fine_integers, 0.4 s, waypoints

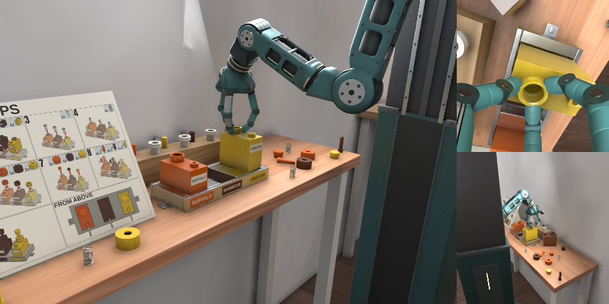R 205 -339 133, -2 3 -100, -5 100 3, 24, tips 0 -22 152, 19 11 152, -15 9 150. Base. Camera 826 513 397, -55 -78 -30, -82 57 4
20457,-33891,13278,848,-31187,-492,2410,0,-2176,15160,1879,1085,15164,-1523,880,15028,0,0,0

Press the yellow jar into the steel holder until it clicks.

20476,-33815,10957,918,-31137,-560,919,0,663,13560,-1566,-962,12519,1576,-720,12730,-1,0,1
